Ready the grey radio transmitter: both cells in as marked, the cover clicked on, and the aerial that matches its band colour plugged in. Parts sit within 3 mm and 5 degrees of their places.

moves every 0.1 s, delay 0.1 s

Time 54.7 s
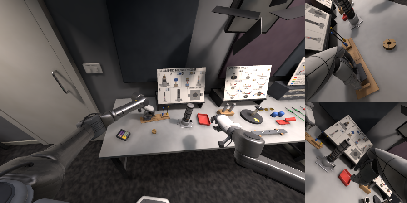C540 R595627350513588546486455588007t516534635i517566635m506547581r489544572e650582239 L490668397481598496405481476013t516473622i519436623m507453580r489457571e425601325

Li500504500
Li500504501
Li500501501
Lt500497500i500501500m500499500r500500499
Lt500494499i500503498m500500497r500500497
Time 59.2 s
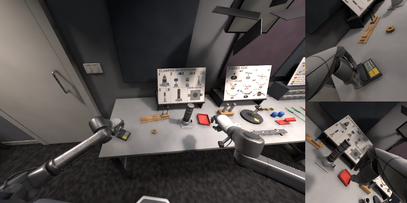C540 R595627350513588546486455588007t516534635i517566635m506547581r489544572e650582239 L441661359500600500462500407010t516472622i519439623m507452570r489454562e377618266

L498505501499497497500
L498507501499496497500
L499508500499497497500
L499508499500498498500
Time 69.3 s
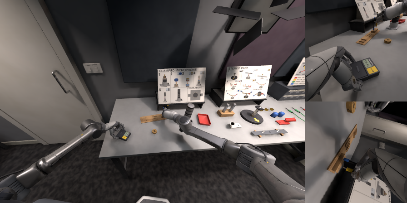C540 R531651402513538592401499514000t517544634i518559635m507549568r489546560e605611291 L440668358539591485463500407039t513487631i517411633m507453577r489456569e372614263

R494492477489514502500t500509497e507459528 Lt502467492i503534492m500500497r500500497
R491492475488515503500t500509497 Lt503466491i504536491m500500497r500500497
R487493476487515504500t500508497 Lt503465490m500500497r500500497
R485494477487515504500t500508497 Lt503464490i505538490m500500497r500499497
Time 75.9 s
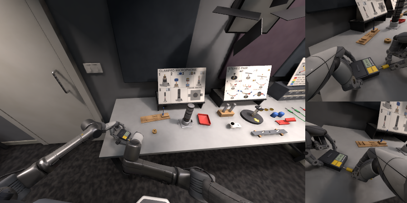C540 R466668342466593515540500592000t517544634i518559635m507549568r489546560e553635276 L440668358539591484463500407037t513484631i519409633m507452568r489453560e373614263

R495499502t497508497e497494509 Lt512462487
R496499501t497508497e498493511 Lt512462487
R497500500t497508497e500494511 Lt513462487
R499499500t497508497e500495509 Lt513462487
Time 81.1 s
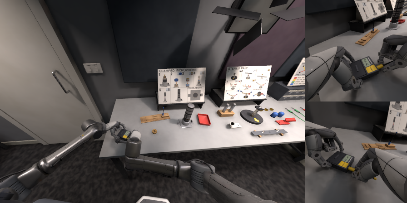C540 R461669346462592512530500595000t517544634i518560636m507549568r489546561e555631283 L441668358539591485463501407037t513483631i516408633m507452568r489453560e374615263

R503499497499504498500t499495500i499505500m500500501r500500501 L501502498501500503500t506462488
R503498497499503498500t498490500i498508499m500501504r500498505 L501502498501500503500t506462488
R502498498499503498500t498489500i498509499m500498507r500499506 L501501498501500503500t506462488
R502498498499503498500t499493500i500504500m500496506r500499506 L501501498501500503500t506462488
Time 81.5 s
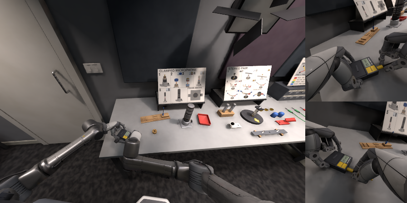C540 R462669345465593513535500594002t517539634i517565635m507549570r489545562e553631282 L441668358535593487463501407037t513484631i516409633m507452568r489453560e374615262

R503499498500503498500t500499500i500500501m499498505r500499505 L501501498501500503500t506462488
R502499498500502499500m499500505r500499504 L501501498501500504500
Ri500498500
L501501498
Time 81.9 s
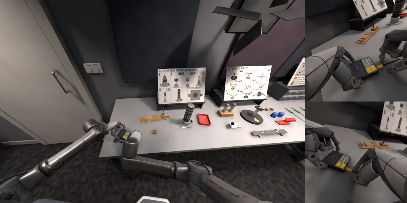C540 R463668344468594514539500592008t516533634i517569636m507546578r489544570e552631282 L441668358531594489463501407037t513484631i516409633m507452568r489453560e375616262

Rr500500501 L501501498500500501500
hold
hold
hold
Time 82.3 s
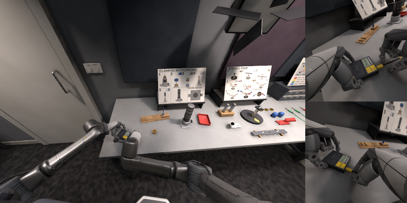C540 R463668344468594513539500592007t516533634i517567636m507547580r489544571e551631282 L441668358530595489463501407037t513484631i516409633m507452568r489453560e375616262

R501499501t500503500i500496500e500496507
R500498502t500504500i500495500e501494511
Ri500495500e500495508
Rt501504500i501495500
Ri501495500
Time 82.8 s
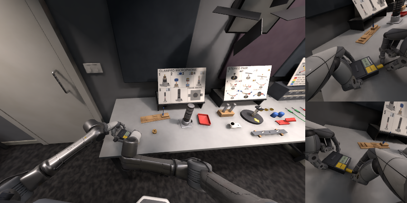C540 R463668345468594513539500592002t516537634i517563636m507547580r489544571e552630284 L441668358530595489463501407037t513484631i516409633m507452568r489453560e375616262

Rt501504500i501494500
Rt500503500
Rt501504500i500499499
Rt500502499i501494498
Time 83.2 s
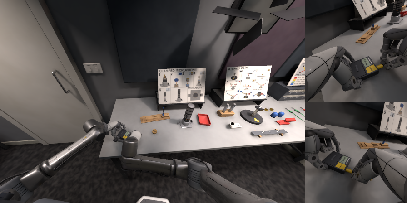C540 R463668345468594513539500592000t517540634i518559636m507547580r489544571e552630285 L441668358530595489463501407037t513484631i516409633m507452568r489453560e375616262

Rt500506498i501490497m500500498r500500498
Rt501509497i502490497m500500496r500500497
Rt501510497i501492497r500500497
Rt501510497m500500497r500500497
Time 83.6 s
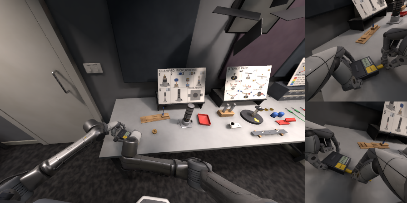C540 R463668345468594513539500592000t517540634i518556636m507547577r489544570e552630285 L441668357530595489463501407037t513484631i516409633m507452568r489453560e375616262

R501499499t501509497m500500497r500500497 L500501499
R502499499
R503500498t501509497i501493498m500500497r500501497 L499501499t508462488i504542489
R504500497 L498501500
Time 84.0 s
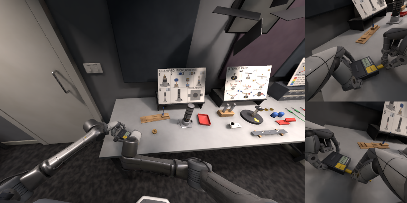C540 R463668345468594513539500592000t517539634i518555635m507547574r489544566e552630285 L441668358530595489463501407037t513484631i516409633m507452568r489453560e375616262

R504500497t501509497m500500497r500501497 Lt509462488i505542489
R504499498 Lt509461487
Rt501508498m500501497r500501497
Lt509461487
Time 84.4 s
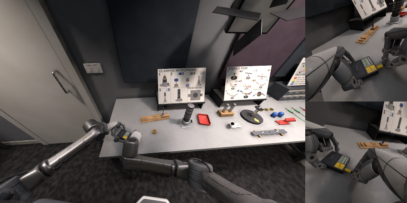C540 R464668345468594513539500592000t517541634i518557636m507547570r489545562e553630284 L441668358530595489463501407038t513484631i515409633m507452568r489453560e375616262

Lt509461487
Lt509461487
Lt509461487
Lt509461487
Lt509461487
Lt509461487
Rt500506498i501493498r500501500 Lt507471494i503532494
Rt500502499i500498499r500501500 L499500499t502489499i500511500
R502499499t500499500i500501500r500499500 L500500499t500500501i500500501
R501497499r500499500 L500499499t500500501i500499501
R500496499 L501498499t500500501i500500502
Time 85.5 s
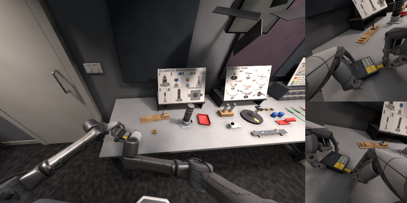C540 R464668345468594513539500592000t517539634i518556636m507548568r489546560e553630284 L441668358530595489463501407040t513486632i516408633m507452568r489453560e375616262

R500494499t500500499i499503501 L501495499i500500502
R500492499t500498499i499506500 L502492498t500502500i500498501
R501488499t499494500i498512500m500499503r500499503 L501487498t498508501i500493501m500501504r500502503
R501483499t498491500i498516500m500500506r500499506 L501483499t498514501i501490500m500501507r500503507
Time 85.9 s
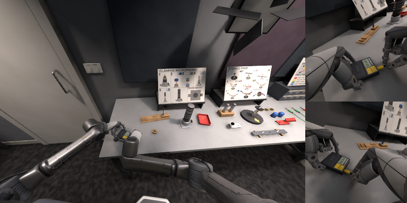C540 R464666344468594513539500592000t517538634i518557636m507548568r489546560e553630284 L441667357530595489463501407042t513487633i516406635m507452568r489453560e375616262

R502478501t498490500i499513499m500499508r500499506e498495508 L500479501t498516501i501489500m500502508r500503507
R504476504t498489500i499511499r500499506e499493511 L499475505t498513500i501490499m500500506r500501506
R510474512t498489500i500509499m500500505r500499505e503491513 L494473514t499509499i500493499m500500505r500500504
R516475520t498489500i500510500e508490515 L490474523r500500503
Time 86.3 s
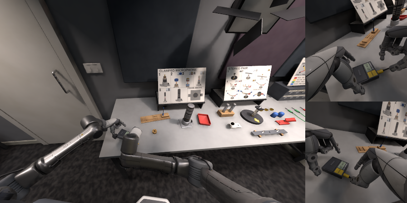C540 R464658345468594513539500592017t515526634i516573636m507547576r489544568e553628287 L441659358530595489463501407067t509506634i516391635m507453577r489456568e372613264

R522481528t498491500i500509500e512489516 L487480532
R524487531t499495500i500506500m500500501r500500501e514489515 L485486535
R522493528t500499500m500500501e513491512 L486492531
R517497521t500501500 L489496523
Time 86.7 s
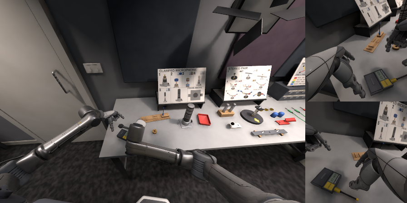C540 R472650356468594513539500592035t513515634i516585635m507547579r489543571e558624292 L435651370530595488463500407073t509510633i516388634m507453580r489456571e371607274

R511499512 L494499514
R507499505t500501500 L497499507
R503499501
hold
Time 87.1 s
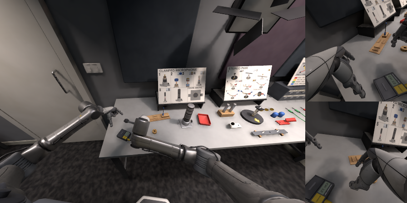C540 R477650362468594513539500592034t513516634i516586635m507547580r489543571e561623294 L432650378530595488463500407073t509510633i516388634m507453580r489456571e372605279

hold
hold
R501499499
hold
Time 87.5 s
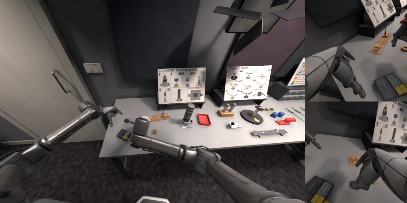C540 R477650363468594513539500592034t513516634i516586635m507547580r489543571e561623294 L432650378530595489463500407073t509510633i516388634m507453580r489456571e372605279

hold
hold
hold
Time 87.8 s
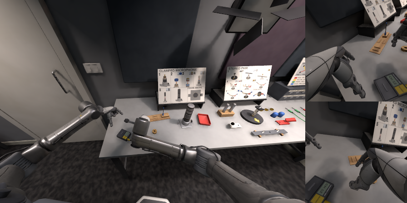C540 R477650363468594513539500592034t513516634i516586635m507547580r489543571e561623294 L432650378530595489463500407073t509510633i516388634m507453580r489456571e372605279

hold
hold
hold
hold
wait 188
done
